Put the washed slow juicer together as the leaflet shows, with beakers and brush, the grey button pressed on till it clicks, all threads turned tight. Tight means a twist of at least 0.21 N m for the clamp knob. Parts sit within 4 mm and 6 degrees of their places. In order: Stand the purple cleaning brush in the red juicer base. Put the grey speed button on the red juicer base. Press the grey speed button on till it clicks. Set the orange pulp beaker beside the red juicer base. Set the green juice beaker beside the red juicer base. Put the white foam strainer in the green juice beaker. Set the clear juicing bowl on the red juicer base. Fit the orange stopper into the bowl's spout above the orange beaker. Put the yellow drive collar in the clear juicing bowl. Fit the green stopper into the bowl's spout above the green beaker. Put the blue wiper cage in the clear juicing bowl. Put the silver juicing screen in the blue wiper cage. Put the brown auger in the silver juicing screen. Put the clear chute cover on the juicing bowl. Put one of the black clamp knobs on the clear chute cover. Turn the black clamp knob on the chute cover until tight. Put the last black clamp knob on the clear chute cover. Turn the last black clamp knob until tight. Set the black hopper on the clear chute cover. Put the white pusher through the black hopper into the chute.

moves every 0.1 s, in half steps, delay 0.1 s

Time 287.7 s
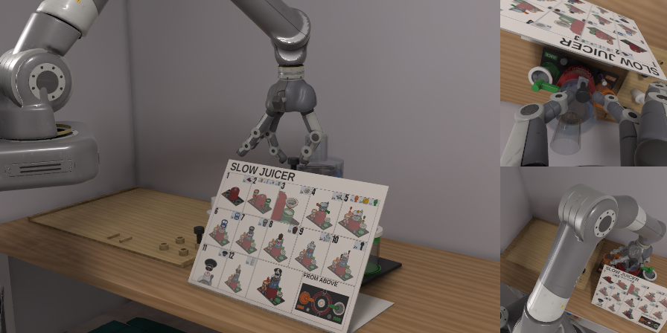C513 R522580620502600505411500545031t500472676i530617664m500526678r470620661e444453594

Ri500509492r500505496
Rt500504500i500506495m500495499
Rm500494499
R502500500500502500500t500505500m500494500
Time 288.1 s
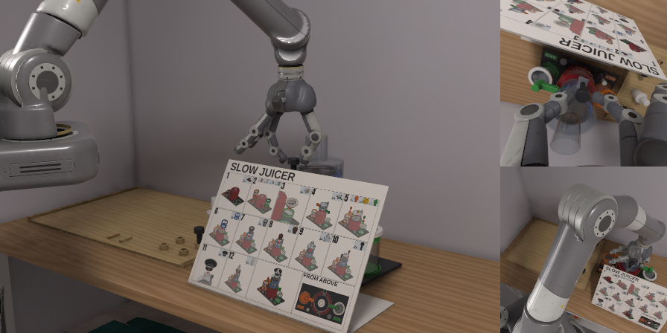C513 R522580619502600505411500546025t500474676i530624657m500522678r470624657e444453594

R502500500500506500500t500501500m500499500
R500500500500510500500t500503499i500499501m500495498r500498501
R500500500500522500500t500508497i500495504m500487495r500494505
R500500500502542502500t500512495i500492507m500480492r500493506
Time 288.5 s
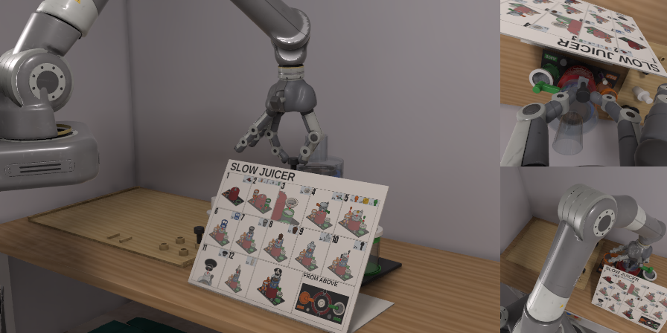C513 R522580619503600505416500554022t500475675i530623658m500521678r470622659e443453595

R500498500502570502500i500493506m500481493r500492506
R500498500501594504500t500513496i500492506m500481493r500492506e485506534
R500498500503604505500t500512496i500492506r500492506
R500498500503598505500i500492506r500492505
